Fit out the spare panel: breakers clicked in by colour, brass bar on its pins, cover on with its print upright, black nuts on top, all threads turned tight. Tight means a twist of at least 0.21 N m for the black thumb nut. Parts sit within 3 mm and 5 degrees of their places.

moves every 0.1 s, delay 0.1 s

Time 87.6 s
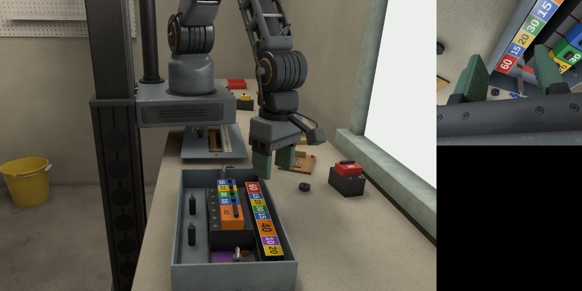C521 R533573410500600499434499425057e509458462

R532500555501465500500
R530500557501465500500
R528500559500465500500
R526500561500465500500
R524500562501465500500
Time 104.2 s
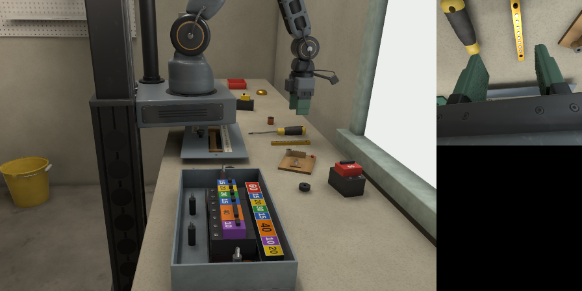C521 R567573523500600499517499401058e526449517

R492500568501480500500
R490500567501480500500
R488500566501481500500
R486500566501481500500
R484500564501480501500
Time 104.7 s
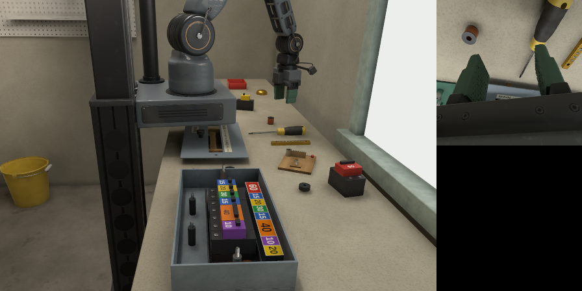C521 R562573557500600500551499414058e523451535

R482500562500480501500
R480500561500481500500
R478500559501481500500
R476500557501480500500
R475500555501480500500
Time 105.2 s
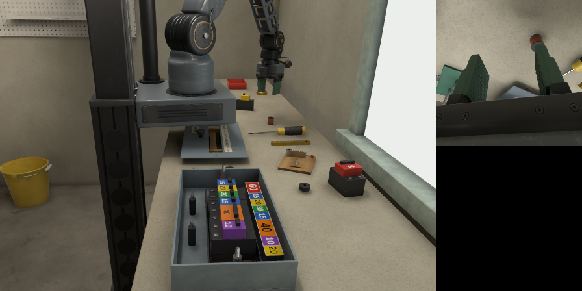C521 R551573588500600499578499437058e517455550

R474500554501481500500
R473500551500481501500
R473502547500481501500
R475505542501483500500
R482507529501488500500
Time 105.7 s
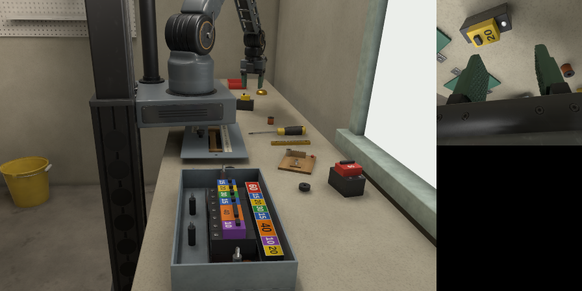C521 R537574614500600500594500467058e510462563

R489506516500493500500
R496503506
R499501502
hold
hold
R500505500
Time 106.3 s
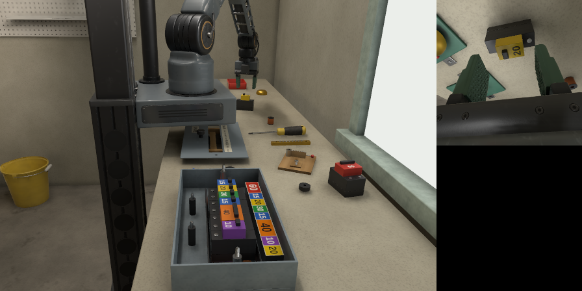C521 R534576618500600500596500473058e508464566

R500512500
R501522501500499500500
R501527501501499500460
R501524501500499500460
R500516501500499500460
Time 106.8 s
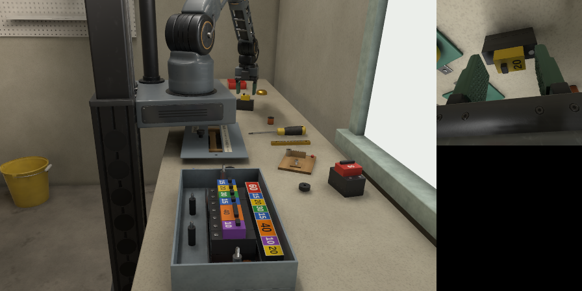C521 R534585618500600500596500474058e511470570

R500508500
R500502500500500500460
R500500500500500500460
R500500500500500500462
hold
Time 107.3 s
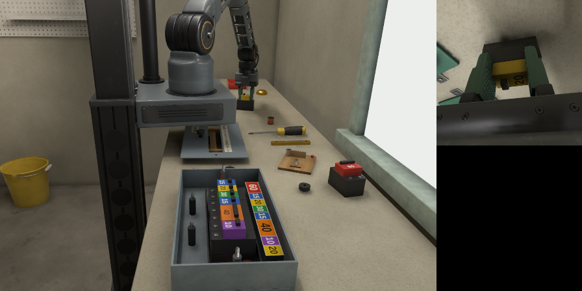C521 R534588619500600500597500475037e511472571

hold
R500491499
R500479499
R500461499
R501450498500501500500
R505454489500505500500
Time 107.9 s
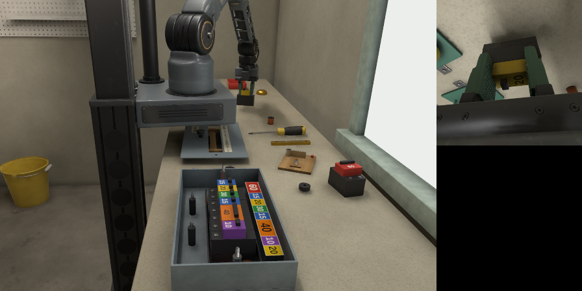C521 R534577619500600500597500474037e508463565

R511467478500509500500
R517483465500514500500
R521494455500517500500
R522499449500519500500
R522500447500520500500
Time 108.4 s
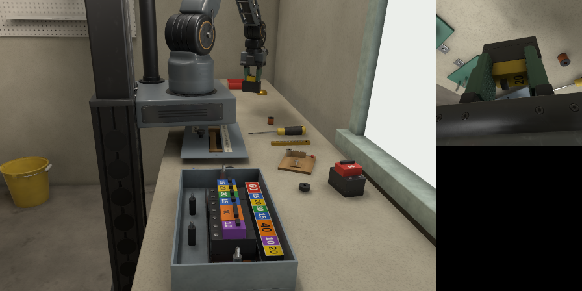C521 R542565602500600500589500454037e510453552

R522500444499520500500
R521500442499520500500
R519500441499519500500
R517500440500519500500
R516500438500520500500
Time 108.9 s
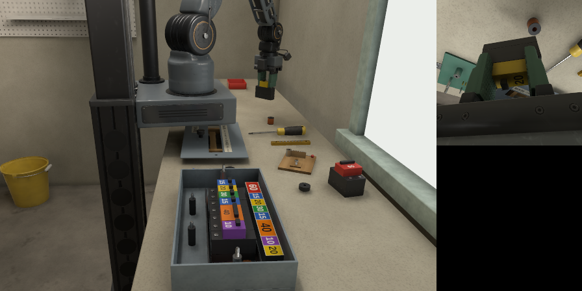C521 R552565572500600500567500425037e514447537

R515500437499520500500
R514500435499520500500
R512500434499520500500
R510500433499519500500
R508500432499519500500
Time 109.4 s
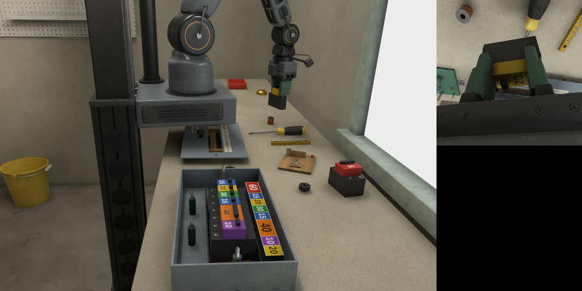C521 R558565539500600501535501406037e516443521

R507500431499520500500
R505499430499520500500
R502500430499520500500
R500500429499519500500
R499500429499519500500
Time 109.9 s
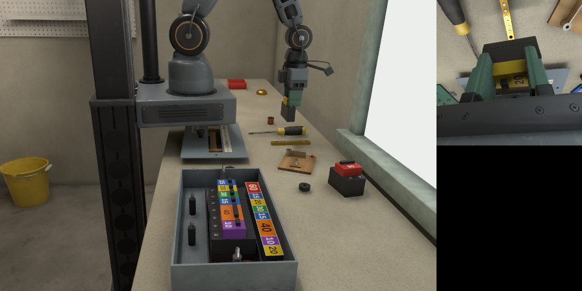C521 R560565503500600501500501400037e516443506

R497500428499520500500
R494499428499520500500
R492499428499519500500
R490500429499519500500
R488500429499520500500
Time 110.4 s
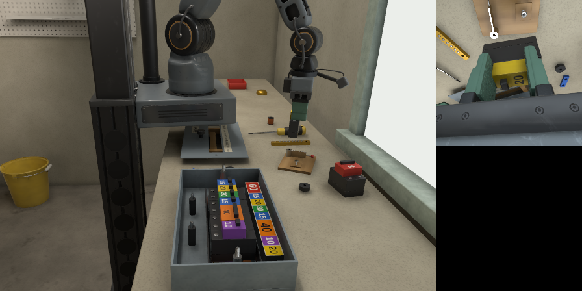C521 R557565466500600501465501406037e515446489

R485500429499520500500
R483499429499520501500
R481499430500519501500
R479500431500519500500
R477500433499520500500
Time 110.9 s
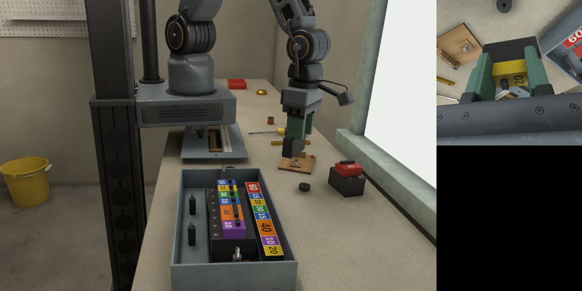C521 R547565429500600501434501424037e512452472

R475500434499520500500
R474499435499520500500
R472499436499520500500
R470500438499520501500
R468500440500519501500
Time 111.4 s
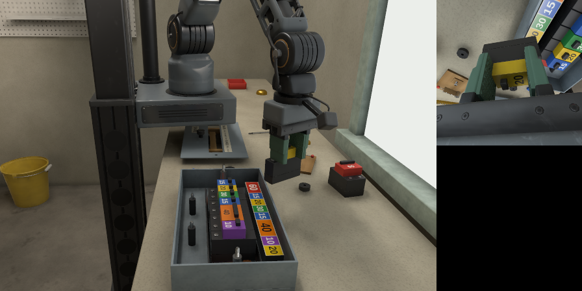C521 R533565396500600500412500453037e505463455

R466500442500519500500
R465499444499520500500
R466500449499519500500
R468500454499517500500
R477500468499512500500
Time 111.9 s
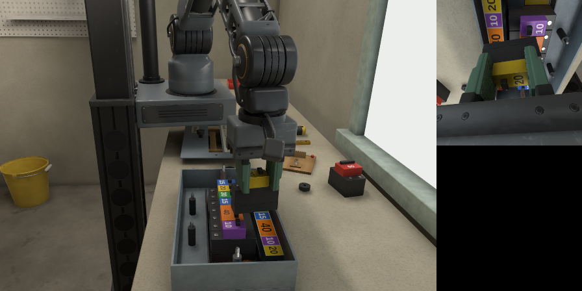C521 R514565368500600501401500486037e497480441

R487499482499507500500
R495499493500503500500
hold
hold
hold
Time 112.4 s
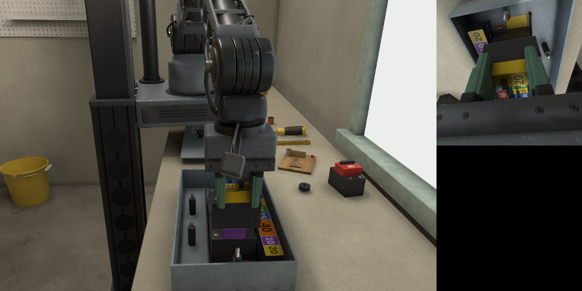C521 R509565361500600500400500495037e495484439

hold
hold
R501507500
R501516500
R501529500
R500536500
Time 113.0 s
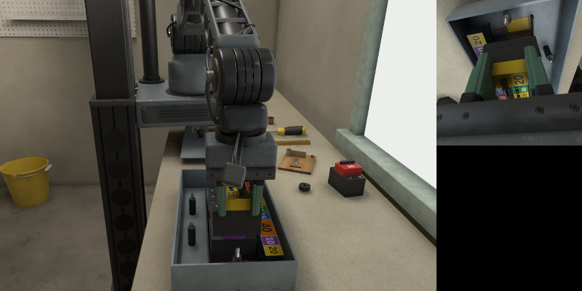C521 R509570361500600500400500495037e495486438

R500532501
R500522502
R500514502
R500511502
R500510500
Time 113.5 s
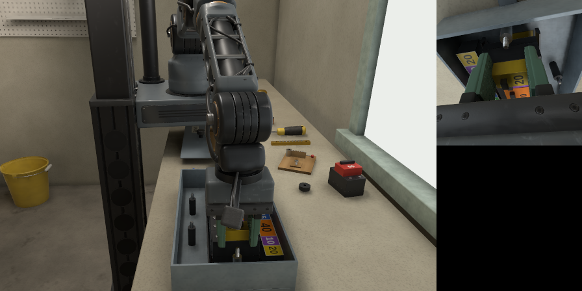C521 R509583362500600500400500495037e496494436

R500512501
R500514500
R501513500
R501513500
R501514500
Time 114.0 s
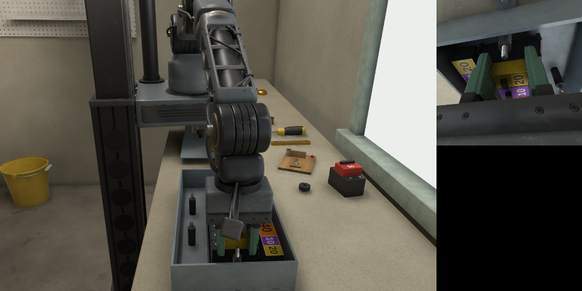C521 R509586362500600500400500495037e496497435

R501511500
R501507500
R501502500
R501497500
R501496500
hold
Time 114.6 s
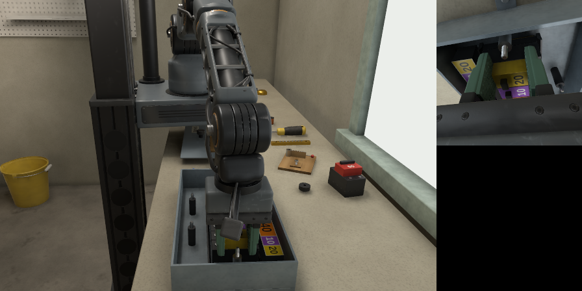C521 R509586362500600500400500495037e496496436

hold
R501496500500500500514
hold
hold
hold
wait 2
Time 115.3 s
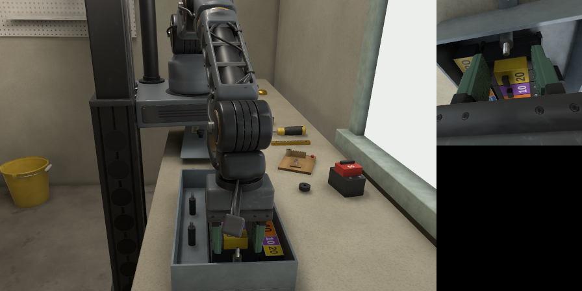C521 R510585362500600500400500495051e496496436

hold
hold
R500489501500500500507
R502478503500499500500
R510470511499493500500
R520471521500486500500
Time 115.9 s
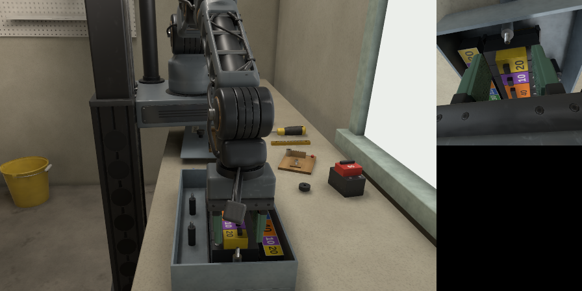C521 R511578364500600500400500491058e497489438

R532480533500478500500
R540493542500472500500
R543500546501469500500
R544500546501468500500
R544500546500469500500
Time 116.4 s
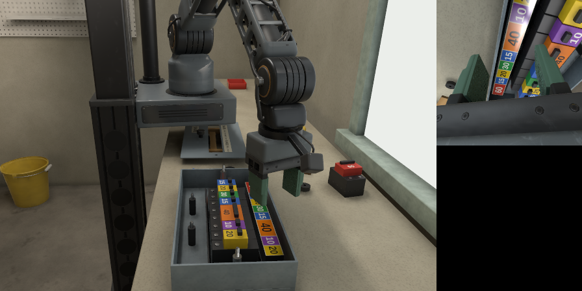C521 R531573384500600500416500445058e507473448

R544500547500469500500
R544500547501469500500
R544500546501469500500
R544501546500469500500
R543500547500468500500
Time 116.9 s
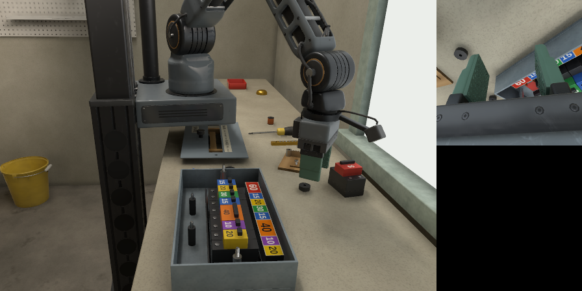C521 R555573408500600500460500409058e518466460

R543500547500468500500
R543500545501469500500
R542503544501471500500
R538506540501474500500
R526507528500481500500
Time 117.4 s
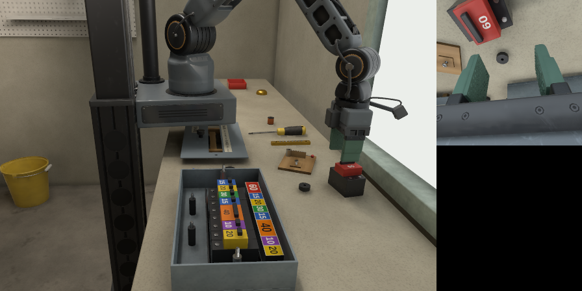C521 R577574431499600500513500401058e530465471

R515506515500489499500
R506503506
hold
R500500500500500500500
hold
R500501499
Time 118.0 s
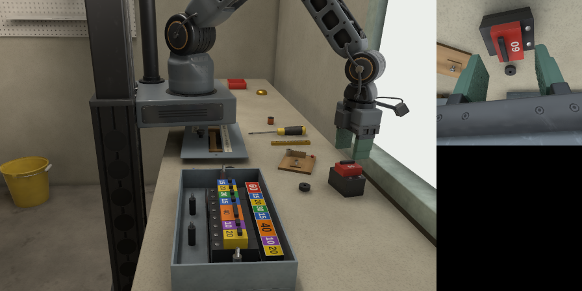C521 R581576436500600500523500403058e532467473

R500505500
R500511500
R500521500
R500528500500501500460
R500525501500501500460
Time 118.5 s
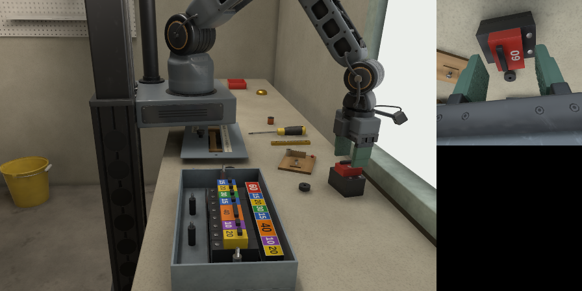C521 R581584436500600500523500403058e535471471

R500516501500500500460
R500507500
R500502500500500500460
R500500500500500500460
R500500500500500500461
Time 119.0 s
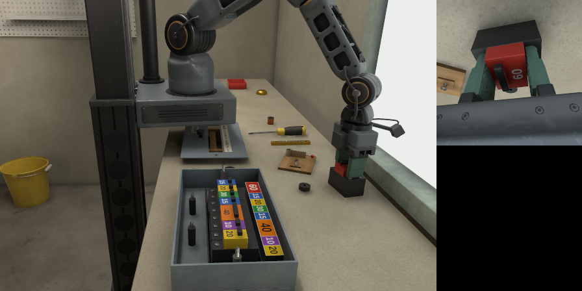C521 R581588436500600500523500403038e536474470

hold
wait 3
R500490500
R499478500
R499460500
R496449500500502500500
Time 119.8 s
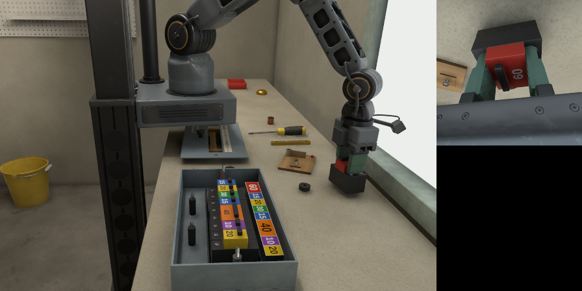C521 R581582436500600500523500403037e534469472

R485453496500511500500
R471467493500520500500
R455484489500530500500
R445495486500538500500
R440500485501541500500
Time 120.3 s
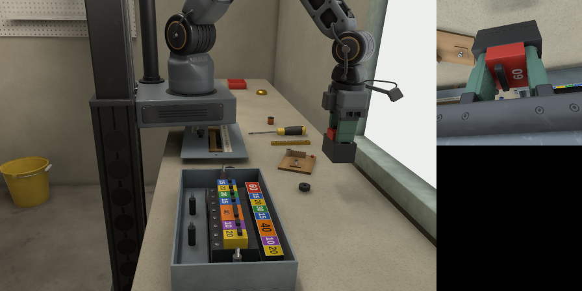C521 R567565433500600500489500401037e520455474

R439500485500542500500
R439499485500542501500
R438499485500542501500
R439500485500542500500
R439500485500542500500
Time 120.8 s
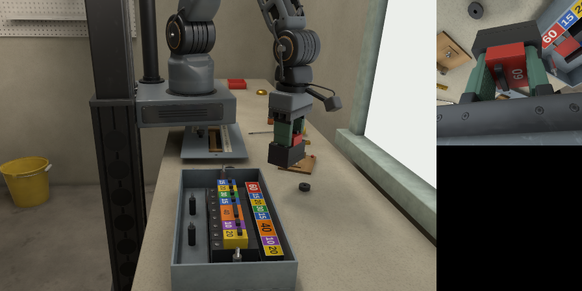C521 R534565425500600500423500436037e505449472

R441500485500540501500
R446500486500537501500
R461500490500527500500
R477499494500516500500
R491499497
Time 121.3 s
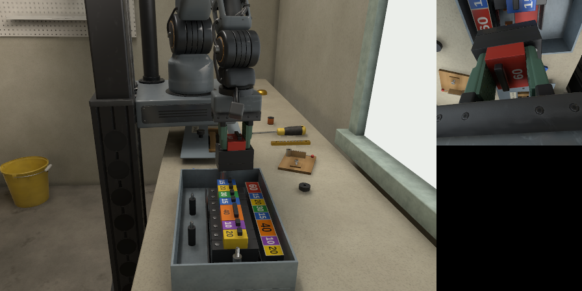C521 R509565419501600500400501492037e494448469

R498499499499502501500
R500500500
R500500500500500500500
hold
R500499500
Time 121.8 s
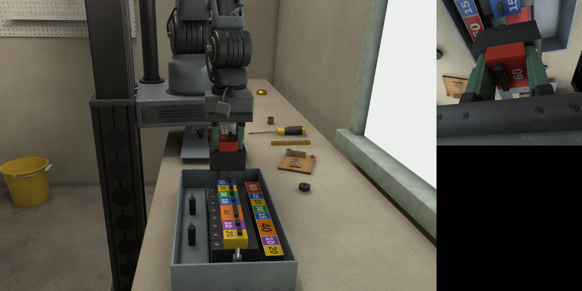C521 R507565419500600500400500496037e494448469

hold
R499498500
R497499499
R498505499
R499515500
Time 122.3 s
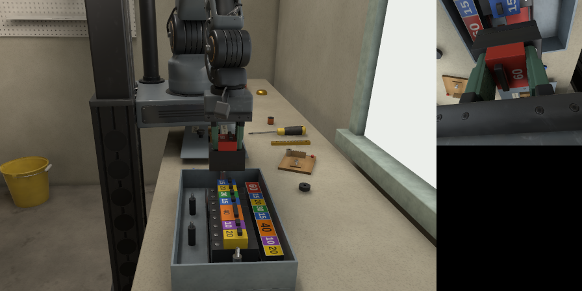C521 R506565419500600500400500496037e493448469

R500528500
R500536500
R500531499
R500521498
R500513498
